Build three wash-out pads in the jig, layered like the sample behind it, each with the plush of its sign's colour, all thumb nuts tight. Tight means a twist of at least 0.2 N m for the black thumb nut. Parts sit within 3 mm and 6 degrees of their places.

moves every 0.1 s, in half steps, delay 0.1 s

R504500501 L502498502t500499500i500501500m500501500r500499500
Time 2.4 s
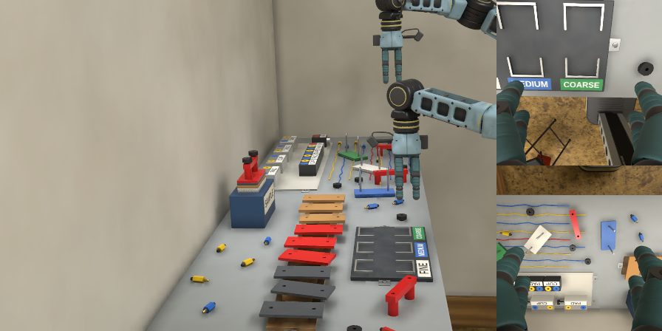C514 R601568766500600500483500401112t519434631i519566631m481566631r481434631e671525795 L586619648500600500518500598112t519566631i519434631m481434631r481566631e645577601

R508500507500488500500 L506488509500502500500t500488500i500512500m500512500r500488500
R514498518500468500500 L511470524500506500500
R525498530500442500500 L523460552500512500500t500489500i500511500m500511500r500489500
R533498542500420500500 L536460584500520500500t500489500i500511500m500511500r500489500e474482530
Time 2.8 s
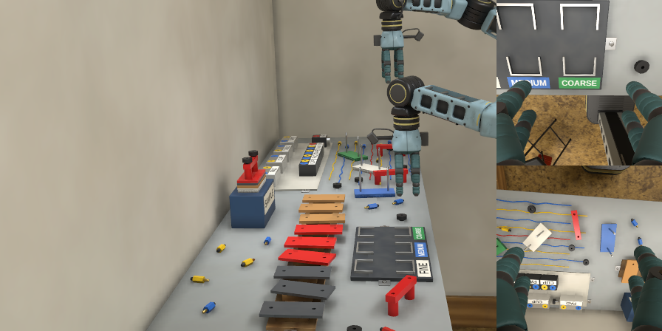C514 R602568768500600500494500400112t519434631i519566631m481566631r481434631e672525796 L586616650500600500519500598096t519555631i519444631m481444631r481556631e644577601

R537500549500406500500 L545470607500524500500t500489500i500511500m500511500r500489500e467472538
R540500553500400500500 L547480619500528500500t500490500i500511500m500511500r500489500e463474549
R540500553500398500500 L550490620500528500500t500497500i500506500m500506500r500494500e463486559
R539498551500398500500 L550496620500528500500t500486499i500523498m500523498r500477498e464484563
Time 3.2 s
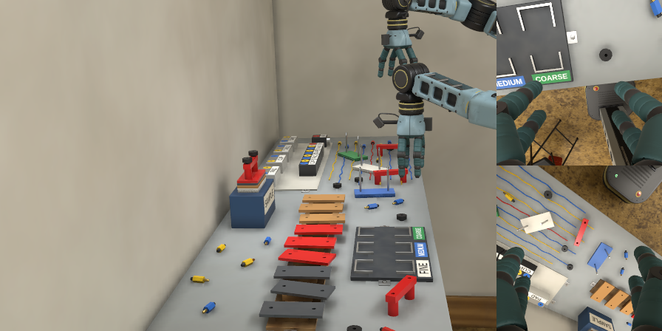C514 R608568776500600500547500412112t519434631i519566631m481566631r481434631e677528803 L593611668500600500533500594073t519544631i519455631m481455631r481545631e639573607

R539500549500398500500 L550500620502528500500t500496500i500506500m500506500r500494500e465484569
R539500549502400500500 L549498618502528500500t500483498i500524497m500524497r500477497e467490578
R539500549502398500500 L549498618502528500500t500505500i500492500m500492500r500508500
R539498549502398500500 L549498618502528500500t500506500
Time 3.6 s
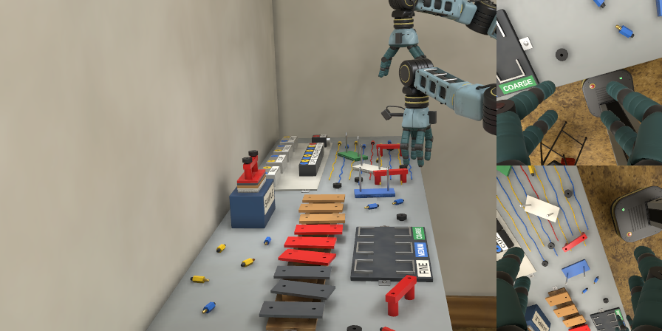C514 R614568785499600500589500455112t519434631i519566631m481566631r481434631e684531810 L602611689500600499549501587046t519533631i519471631m481471631r481530631e633571618

R539498549500398500500 L549500618502528500500
R539498549500400500500 L549500618502528500500
R534500544500410498500 L549500618502528500500
R528500535502426500500 L549502618500528500500
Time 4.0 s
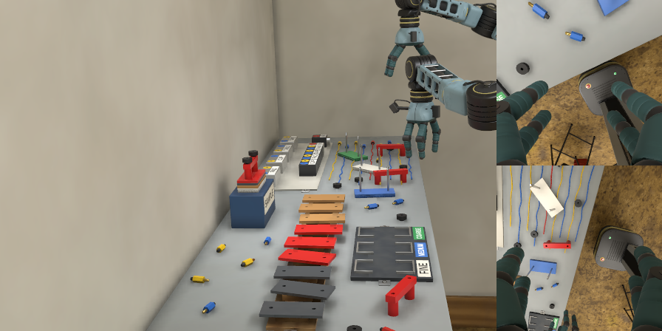C514 R621568794499600499599501514112t519434631i519566631m481566631r481434631e690535816 L610611710500600500563500578066t519541631i519459631m481459631r481541631e630571635

R519498521502450500500 L549510616500528500500
R512498508e507498503 L546518613502526502500
L540530596502522502500
L528538568502516502500
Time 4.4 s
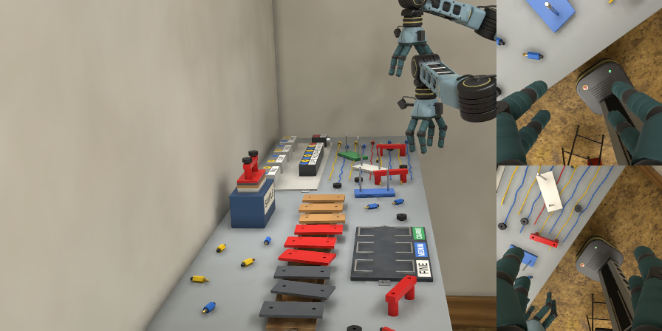C514 R624568798500600500591500541112t519434631i519566631m481566631r481434631e693538818 L618613730500600499575500566067t519542631i519459631m481459631r481541631e630570654

L518534537502510502500
L509522514
R501498496500500500500
L502500498502500500500
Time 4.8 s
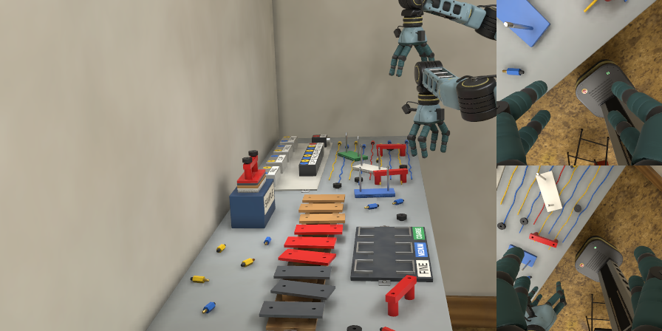C514 R624568798500600500591500541112t519434631i519566631m481566631r481434631e694537818 L621619737500600499579501562067t519542631i519459631m481459631r481541631e633571662

hold
hold
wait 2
R503496495 L503498495
hold
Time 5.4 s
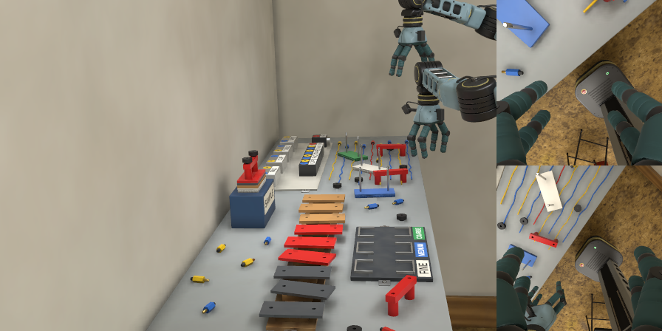C514 R624568798500600500591500541112t519434631i519566631m481566631r481434631e694537818 L621619738500600500579500562067t519542631i519459631m481459631r481541631e633571662

hold
R503498495
hold
hold
B501499500
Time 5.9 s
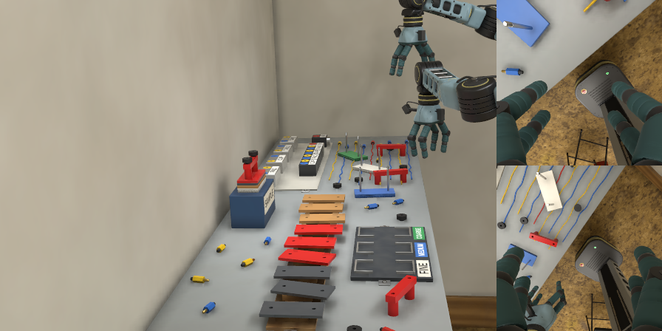C514 R624567798500600500591500541112t519434631i519566631m481566631r481434631e694537818 L621619737500600500579500562067t519542631i519459631m481459631r481541631e633571662

B504494500
B509486500
B516476500
B522466499
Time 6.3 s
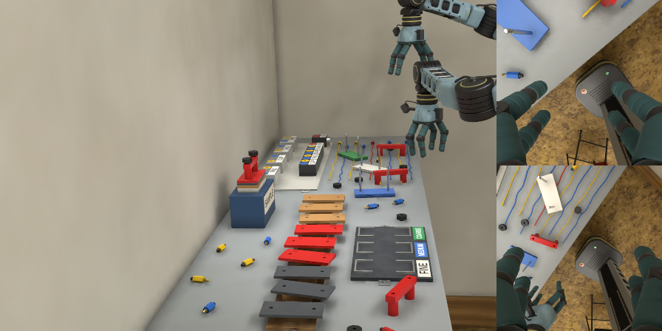C514 R622567800500600501591500541112t519434631i519566631m481566631r481434631e692537821 L620618740500600500579500562067t519542631i519459631m481459631r481541631e632571665

B528457499
B532451499
B536446500
B537443499
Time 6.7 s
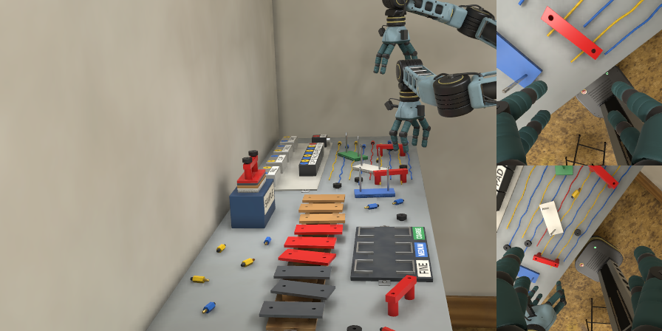C514 R614568822500600500591500541112t519434631i519566631m481566631r481434631e685537839 L611619761500600500579500562067t519542631i519459631m481459631r481541631e624571683

B538442499
B537443499
B536445500
B533450499
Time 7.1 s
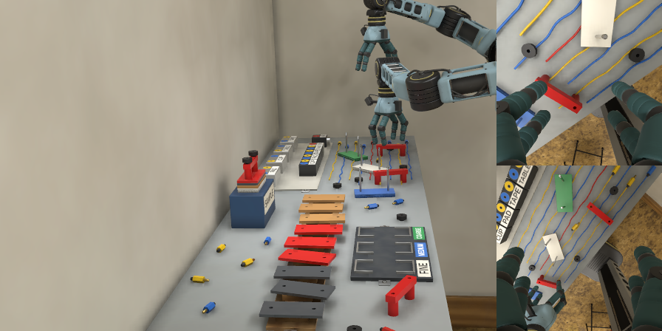C514 R603568848500600500591500541112t519434631i519566631m481566631r481434631e674537865 L600619788500600500579500562067t519542631i519459631m481459631r481541631e613571709

B529456499
L503498493 B524464499
B519472500
B512482500
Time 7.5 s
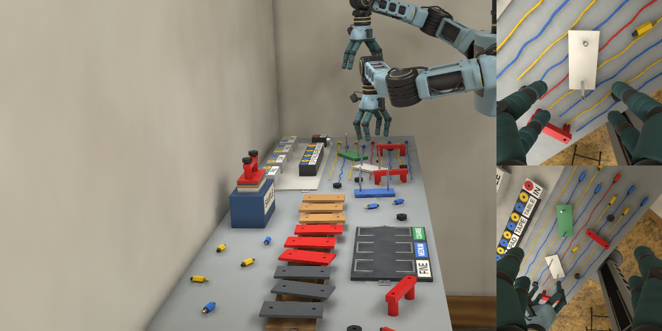C514 R595568868500600500591500540112t519434631i519566631m481566631r481434631e666537886 L592619807500600500579500561067t519542631i519459631m481459631r481541631e604571729

B505491500
hold
hold
hold
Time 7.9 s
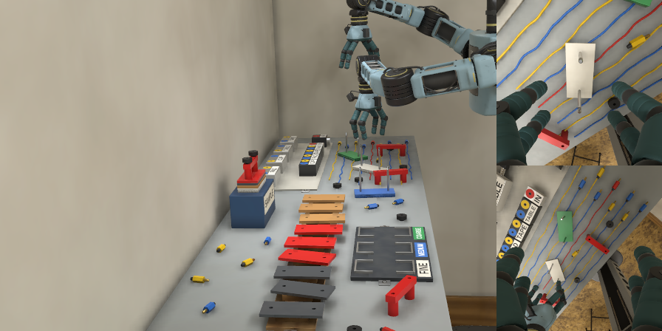C514 R594567871500600500591500540112t519434631i519566631m481566631r481434631e664537891 L590619810500600500579500561067t519542631i519459631m481459631r481541631e601571735

hold
hold
hold
hold
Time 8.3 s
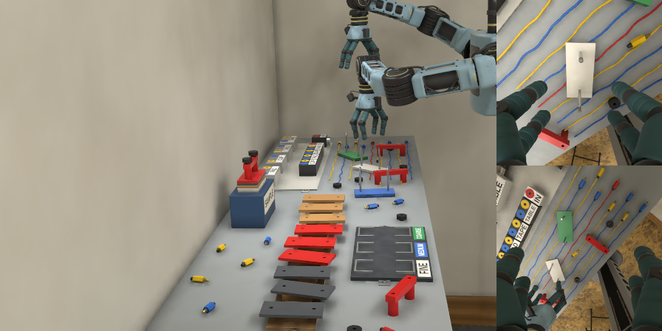C514 R593568871500600500591500540112t519434631i519566631m481566631r481434631e664537891 L590619811500600500579500561067t519542631i519459631m481459631r481541631e602571735

hold
hold
hold
hold
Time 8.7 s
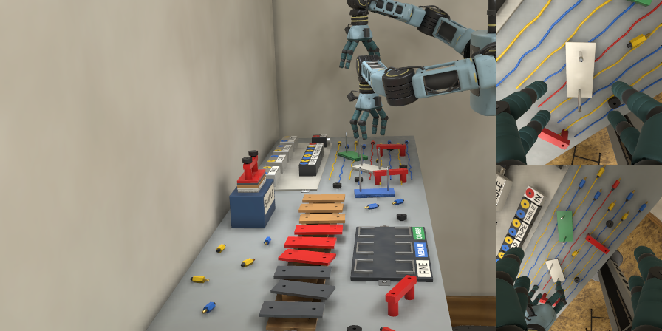C514 R594567871500600500591500540112t519434631i519566631m481566631r481434631e664537891 L590619810500600500579500561067t519542631i519459631m481459631r481541631e601571735

hold
L504526497t500498500i500503500m500503500r500497500
L504554499500502500500t500493500i500511500m500511500r500489500
L504586499t500497500i500505500m500505500r500495500
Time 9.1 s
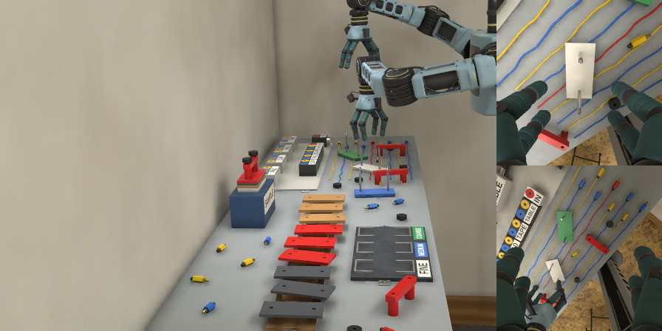C514 R594568871500600500591500540112t519434631i519566631m481566631r481434631e664537891 L590621811500600500579500561065t519541631i519459631m481460631r481540631e602572735

L502598500t500501500i500499500m500499500r500501500
L502594498t500503500
L502578498
L504550497
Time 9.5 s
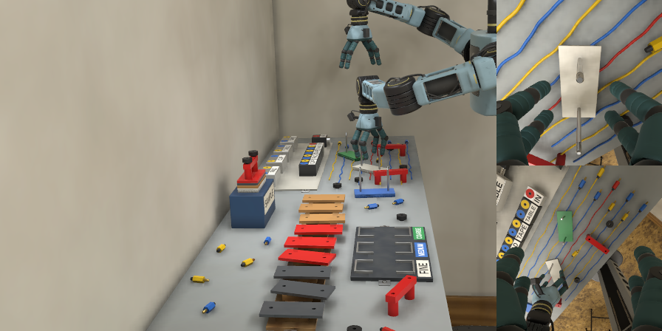C514 R593568871500600500591500540112t519434631i519566631m481566631r481434631e664537891 L590637811500600499579500561062t519540631i519462631m481462631r481538631e603578736

hold
hold
hold
hold
L499512496
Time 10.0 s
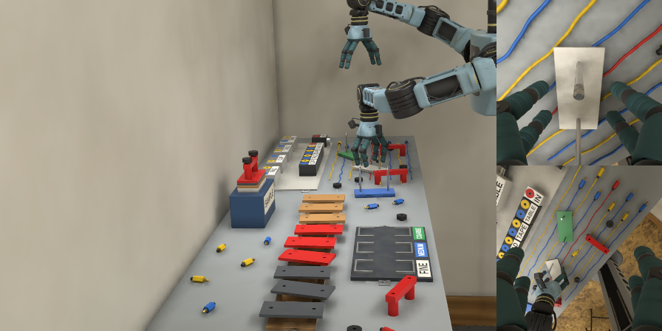C514 R593567871500600500591500540112t519434631i519566631m481566631r481434631e664537891 L591642811500600500579500561063t519540631i519460631m481460631r481540631e604581736

L499526496
L501532496
L502528498
L502518498
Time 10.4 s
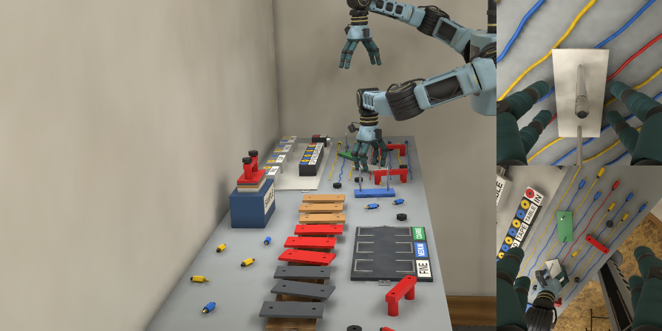C514 R593568871500600500591500540112t519434631i519566631m481566631r481434631e664537891 L590646811500600500580500561063t519540631i519460631m481460631r481540631e605582736

L502508498502500502500
hold
hold
L502498498500500500500
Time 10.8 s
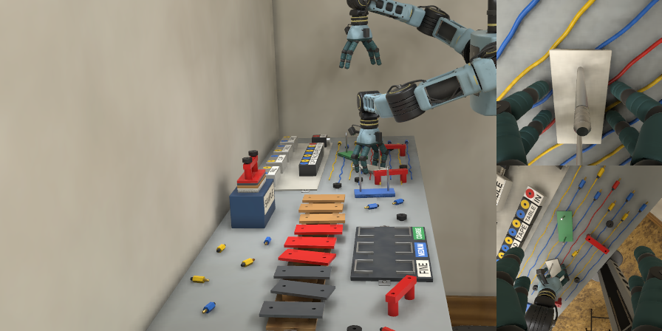C514 R593567871500600500591500540112t519434631i519566631m481566631r481434631e664537891 L590647811500600500580500561063t519540631i519460631m481460631r481540631e605583736

L502498498
R501502496t500506500i500494500m500494500r500506500 Lt500495500i500505500m500505500r500495500
R491518486t500512500i500488500m500488500r500512500
R476538474t500512500 Lt500495500
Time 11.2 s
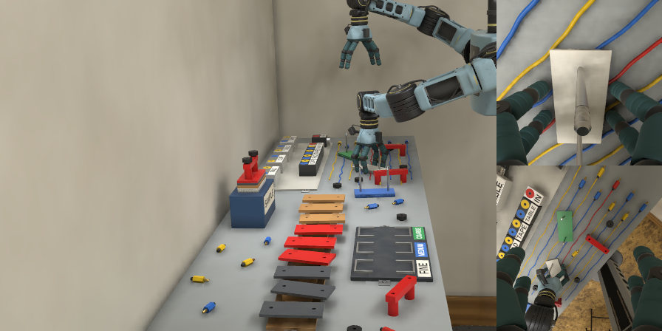C514 R593568871500600500591500540110t519437631i519563631m481563631r481437631e664537891 L590647811500600500580500561060t519538631i519462631m481462631r481538631e605583736

R464564463t500511500i500489500m500489500r500511500 Lt500495500i500505500m500505500r500495500
R456586458t500511500i500489500m500489500r500511500 Lt500495500i500505500m500505500r500495500
R459602460t500511500i500489500m500489500r500511500 Lt500499500i500501500m500501500r500499500
R466612466t500500499i500499500m500499500r500501500 Lt500495499i500508499m500508499r500492499
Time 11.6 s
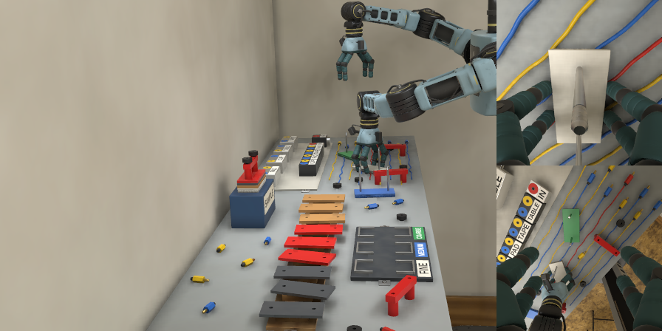C514 R587579865500600500591500540082t519452631i519550632m481550632r481450632e659539890 L590647811500600500580500561053t519534631i519465631m481465631r481535631e605583736

R481618477t500504500i500493500m500493500r500507500 Lt500490498i500516497m500516497r500484497
R491622486i500497500m500497500r500503500e488534502 L503496495t500486497i500522495m500522495r500478495
R498622492e493532504 L501476487500496500500
R501620496t500501500 L498456472500490500500
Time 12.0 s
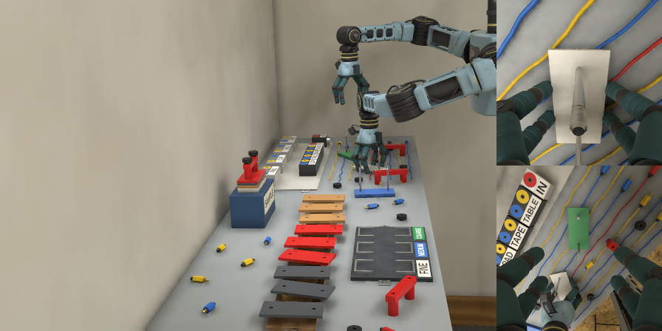C514 R583600862500600500591500540071t519457631i519544632m481544632r481456632e655544889 L590647811500600500580500561051t519533631i519466631m481466631r481533631e605583736

R504602497t500506500i500491500m500491500r500509500 L492440442500480500500r500480496
R504580497t500501500i500498500m500498500r500502500 L486436415500470500500
R504546497t500505500i500493500m500493500r500507500 L482438395500462500500
Rt500498499i500503499m500503499r500497499 L482444385500458500500e488492394
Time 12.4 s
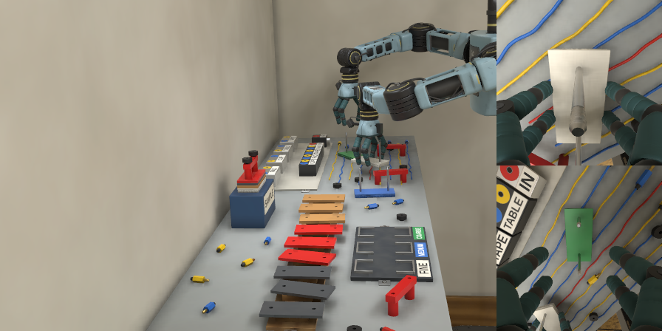C514 R583617862500600500591500540063t519460631i519539632m481539632r481461632e653550889 L589638801499600501571500570050t519533631i519466631m481466631r481533631e602580727

L483450381500456498500
Rt500497500 L483452381500456498500
Ri500502500m500502500r500498500 L481452381498456498500
L481452381498456498500
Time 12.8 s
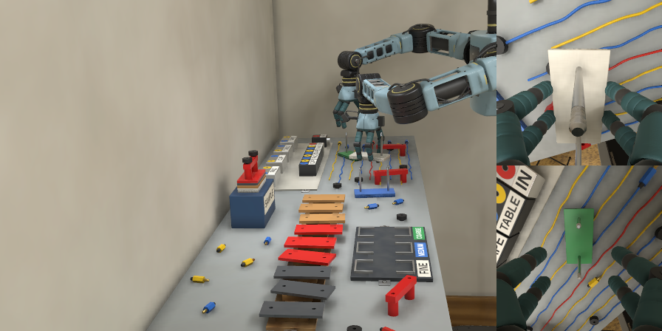C514 R583619862500600500591500540067t519458631i519542631m481542631r481458631e653551890 L585629781499600501551499586050t519533631i519466631m481466631r481533631e600579707

L481452381498456498500
L482454385500458498500
L485460401498464498500
L490468422498472498500
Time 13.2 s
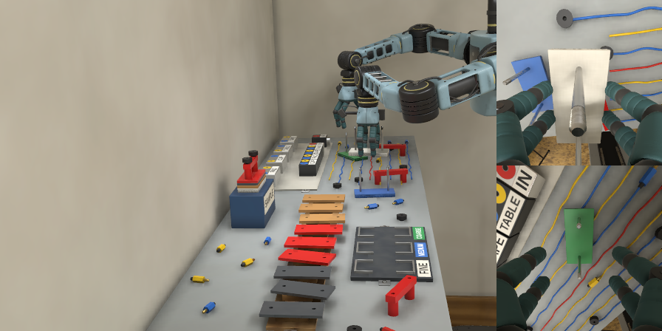C514 R583619861500600500591500540068t519458631i519542631m481542631r481458631e654551890 L582621761499600501527499596050t519533631i519466631m481466631r481533631e604575690

L494480452498482498500
hold
hold
hold
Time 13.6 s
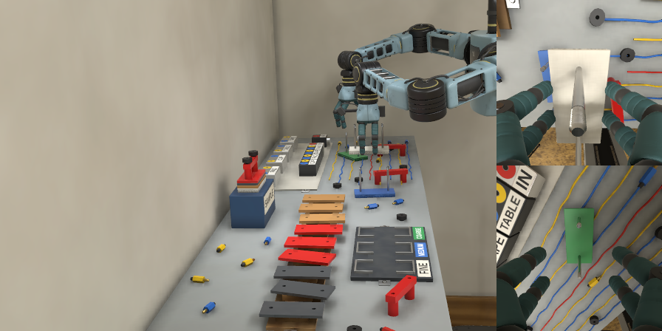C514 R583619861500600500591500540068t519458631i519542631m481542631r481458631e653551890 L580618753500600500517500598050t519533631i519466631m481466631r481533631e607573682

hold
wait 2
R502526498t500502500i500496500m500496500r500504500
R502554498t500507500i500489500m500489500r500511500
R502586500t500503500i500495500m500495500r500505500
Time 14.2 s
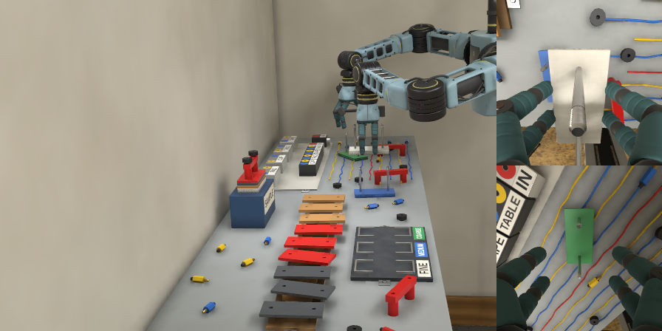C514 R583619861500600500591500540068t519458631i519542631m481542631r481458631e653551890 L580618753500600500517500598050t519533631i519466631m481466631r481533631e607573682

R502598500t500500499i500501500m500501500r500499500
R502594500t500498500
R504578499t500498500
R504548499
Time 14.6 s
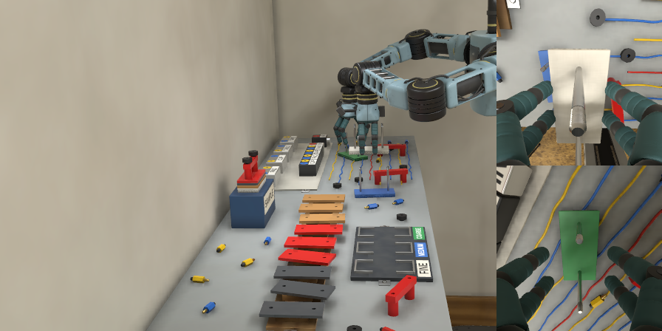C514 R583635861500600500591500540062t519461631i519538631m481538631r481462631e651557889 L580618753500600500517500598050t519533631i519466631m481466631r481533631e607573682

hold
R502504498
hold
hold
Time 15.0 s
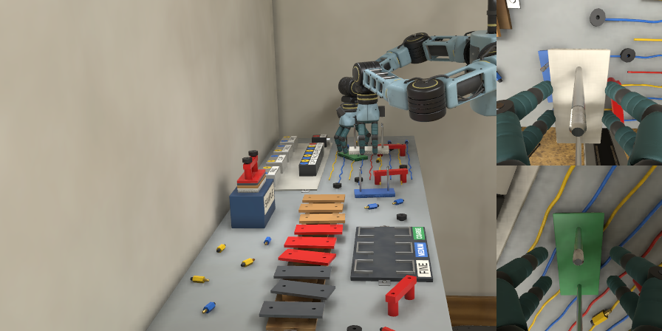C514 R583642861500600500591500540064t519460631i519540631m481540631r481460631e650559888 L580618753500600500517500598050t519533631i519466631m481466631r481533631e607573682

R502512500
R502526500
R502534500e486508491
R502528498
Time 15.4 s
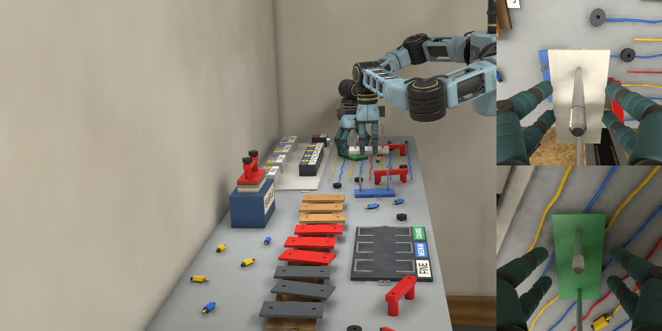C514 R583645861500600500591500540064t519460631i519540631m481540631r481460631e649560888 L580618753500600500517500598050t519533631i519466631m481466631r481533631e607573682

R502516498
hold
hold
R502500500
hold
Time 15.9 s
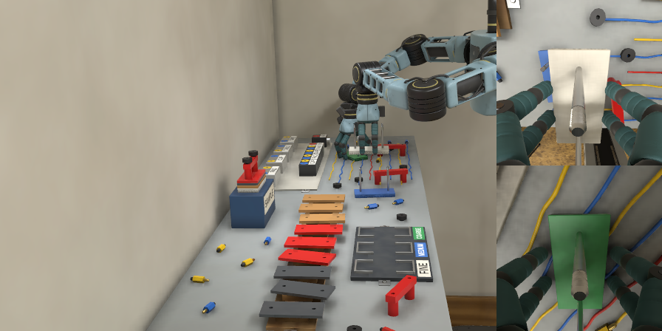C514 R583647861500600500591500540064t519460631i519540631m481540631r481460631e648560887 L580618753500600500517500598050t519533631i519466631m481466631r481533631e607573682

Rt500505500i500495500m500495500r500505500
hold
Rt500505500
Rt500505500i500495500m500495500r500505500
Rt500505500i500495500m500495500r500505500
Rt500505500i500495500m500495500r500505500
Rt500499500i500500499m500499500r500505500
Rt500503499i500495499m500495499
Rt500508498i500487498m500487498r500512498
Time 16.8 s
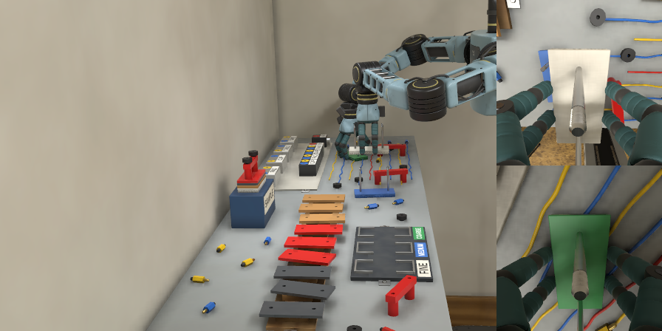C514 R583647861500600500591500540053t519466631i519536631m481536631r481466631e648560887 L580618753500600500517500598050t519533631i519466631m481466631r481533631e607573682

Rt500514497i500479496m500479496r500519496
Rt500514497i500478496m500479496r500521495
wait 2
Rt500513498
hold
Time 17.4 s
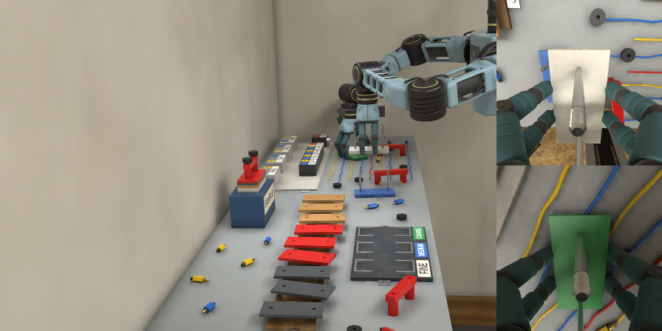C514 R583647861500600500591500540050t519468630i519534631m481534631r481467631e648560887 L580618753500600500517500598050t519533631i519466631m481466631r481533631e607573682

hold
R504496497500498500500
R507476486500492500500
R514452468500482500500
R526434437500466500500
R536430409500450500500
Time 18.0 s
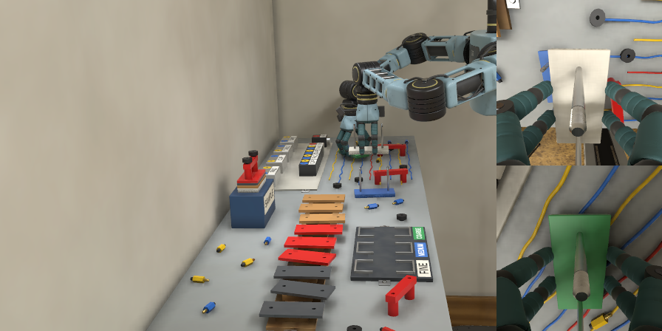C514 R584643858500600500589500546050t519468631i519534631m481534631r481467631e649559887 L580618754500600500517500598050t519533631i519466631m481466631r481533631e607573682

R544434389500440500500
R548440380500434500500
R550444377500434500500
R550448377500432498500e463474469
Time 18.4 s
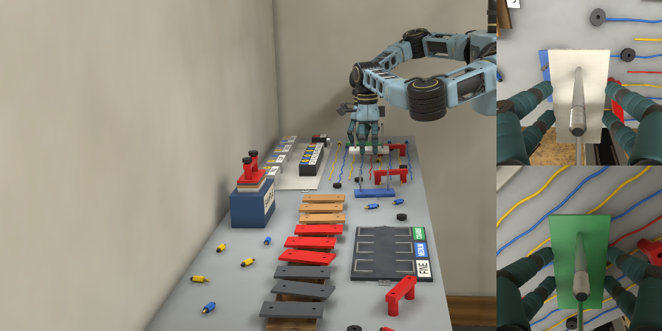C514 R591632840499600500567500574050t519468631i519534631m481534631r481467631e648555887 L580618753500600500517500598050t519533631i519466631m481466631r481533631e607573682

R550448377500432498500e457472462
R548448380500434498500e454470455
R541454395500442498500e458476458
R534464417500454498500e466482462
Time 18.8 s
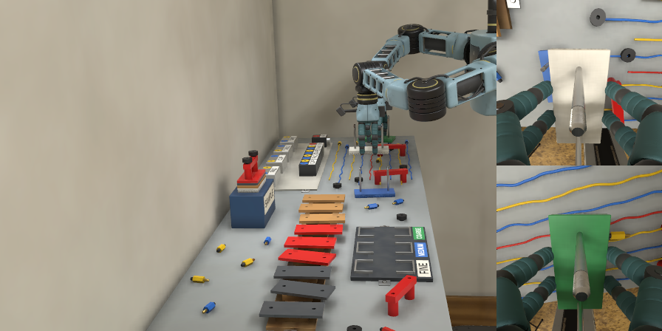C514 R599623819500600501533500594050t519468631i519534631m481534631r481467631e642550881 L580618753500600500517500598050t519533631i519466631m481466631r481533631e607573682

R522478450498472498500e478490474
R512490477498486500500
R505496495
hold
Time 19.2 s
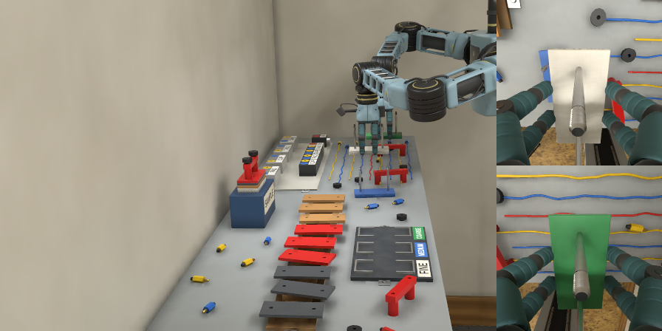C514 R602620811500600500517500598050t519468631i519534631m481534631r481467631e637547876 L580618753500600500517500598050t519533631i519466631m481466631r481533631e607573682

hold
hold
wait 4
B500501500
B500506500
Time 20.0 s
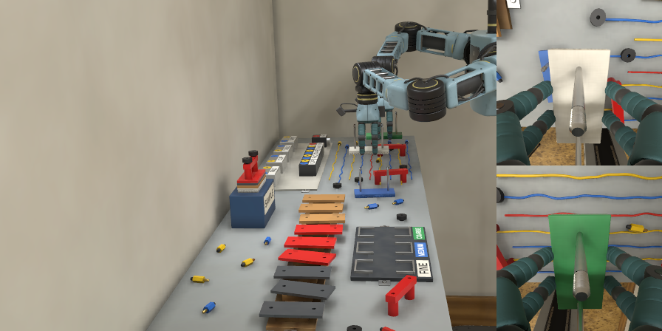C514 R602620811500600500517500599050t519468631i519534631m481534631r481467631e638547876 L580618753500600500517500598050t519533631i519466631m481466631r481533631e607573682

B500512500
R502498498 B500519500
B500526500
B500532500
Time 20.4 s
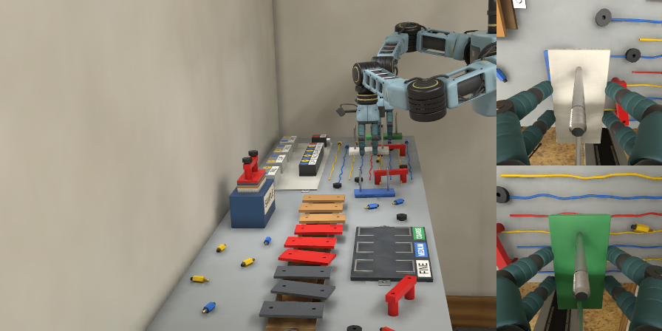C514 R602620807500600500517500599050t519468631i519534631m481534631r481467631e637547872 L580618750500600500517500598050t519533631i519466631m481466631r481533631e606573678

B500538499
B500543499
B500549499
B501554500
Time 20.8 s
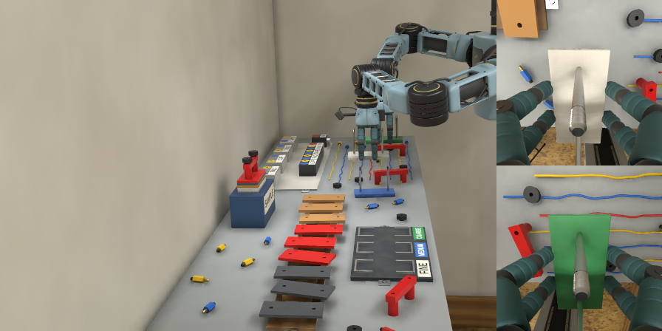C514 R599620792500600500517500598050t519468631i519534631m481534631r481467631e634547858 L577618735500600500517500598050t519533631i519466631m481466631r481533631e603573663

B501558500
B500562500
B500565499
B500568499
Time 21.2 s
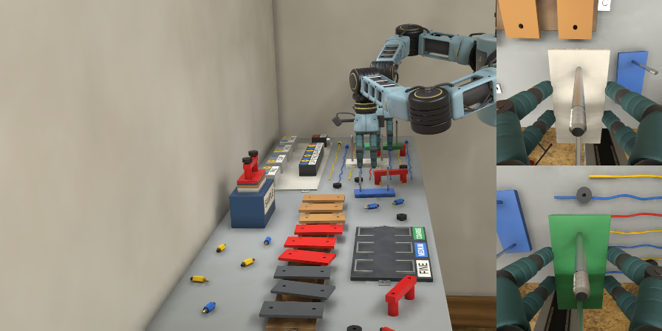C514 R594620769500600500517500598050t519468631i519534631m481534631r481467631e630547835 L572618712500600500517500598050t519533631i519466631m481466631r481533631e599573640

B501570499
B500572500
B500573499
B500573499
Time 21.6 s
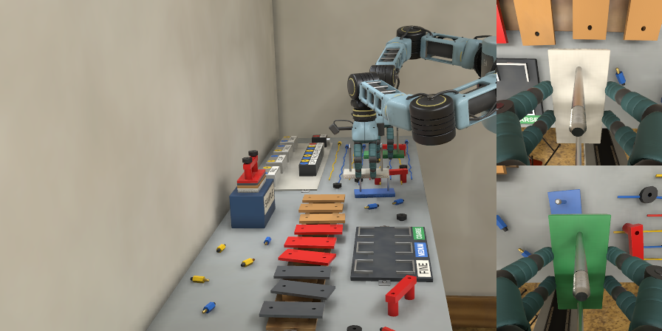C514 R589620741500600500518500598050t519468631i519534631m481534631r481467631e625547807 L567618684500600500518500598050t519533631i519466631m481466631r481533631e593573612

B501572499
B500572500
B500570500
B500568499
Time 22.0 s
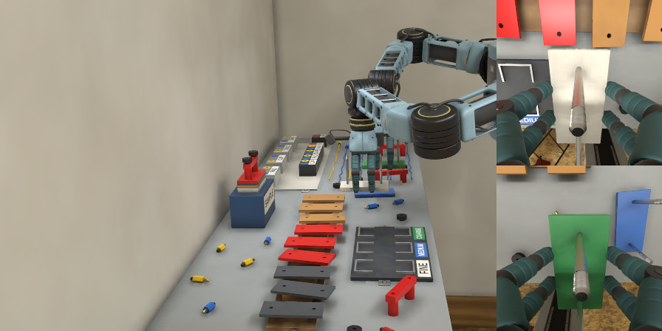C514 R584620712500600500518500598050t519468631i519534631m481534631r481467631e619547777 L561618654500600500518500598050t519533631i519466631m481466631r481533631e587573583

B501565499
B500563499
B500559500
B500554500
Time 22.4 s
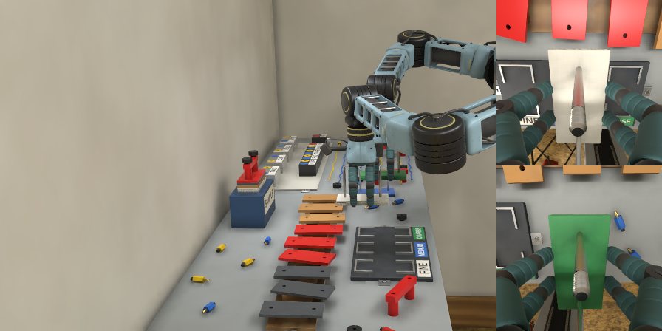C514 R578620685500600500518500598050t519468631i519534631m481534631r481467631e614547750 L556618627500600500518500598050t519533631i519466631m481466631r481533631e582573556

B501549500
B500544499
B500538499
B500532500
